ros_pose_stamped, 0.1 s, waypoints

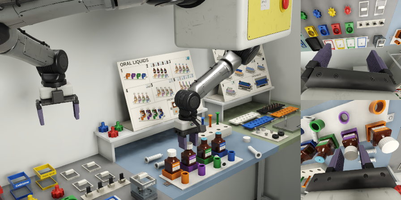R 283 -192 959, 0 0 -100, 28 96 1, 42. L 472 231 1159, 0 0 -100, -47 -88 0, 94. Base. Camera -389 795 1486, 63 -73 -28, -77 -64 -5
right_pose: {position: {x: 0.2835, y: -0.1925, z: 0.9587}, orientation: {x: 0.141, y: 0.990, z: 0.002, w: 0.002}}
right_gripper: {position: 0.0416}
left_pose: {position: {x: 0.4723, y: 0.2308, z: 1.1587}, orientation: {x: -0.970, y: 0.243, z: -0.002, w: 0.001}}
left_gripper: {position: 0.0940}
base: {forward: 0.0000, left: 0.0000, turn_left: 0.000}

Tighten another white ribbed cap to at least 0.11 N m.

right_pose: {position: {x: 0.2825, y: -0.1914, z: 0.9582}, orientation: {x: -0.212, y: 0.977, z: 0.001, w: 0.001}}
right_gripper: {position: 0.0423}
left_pose: {position: {x: 0.4723, y: 0.2307, z: 1.1577}, orientation: {x: -0.970, y: 0.243, z: -0.002, w: 0.001}}
base: {forward: -0.0001, left: -0.0005, turn_left: 0.001}
